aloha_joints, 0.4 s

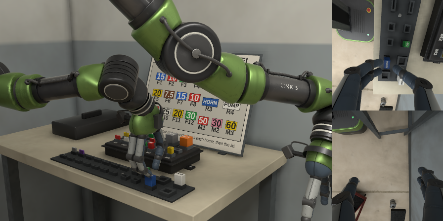R joints 34 37 42 -23 -112 -36, 493 -551 6, 0 0 -100, 100 0 0, 126, tips 0 -75 146, 12 74 147, -12 74 147. L joints -65 14 86 -41 -82 -113, 365 -204 60, 7 1 -100, 100 3 7, 21, tips 0 19 146, 12 -18 146, -12 -19 147. Torso joints 753. Base. Camera -225 -773 376, 73 64 -22, 66 -75 -1
[-1.141, 0.238, 1.500, -0.709, -1.424, -1.976, 0.17, 0.000, 0.019, 0.146, 0.012, -0.018, 0.146, -0.012, -0.019, 0.147, 0.598, 0.642, 0.728, -0.400, -1.947, -0.635, 1.00, 0.000, -0.075, 0.146, 0.012, 0.074, 0.147, -0.012, 0.074, 0.147, 0.753, 0.000, 0.000, 0.000]

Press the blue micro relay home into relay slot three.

[-1.140, 0.239, 1.484, -0.709, -1.412, -1.967, 0.17, 0.000, 0.020, 0.145, 0.012, -0.019, 0.146, -0.012, -0.019, 0.146, 0.598, 0.641, 0.729, -0.400, -1.948, -0.635, 1.00, 0.000, -0.075, 0.146, 0.012, 0.074, 0.147, -0.012, 0.074, 0.147, 0.753, 0.000, 0.000, 0.000]
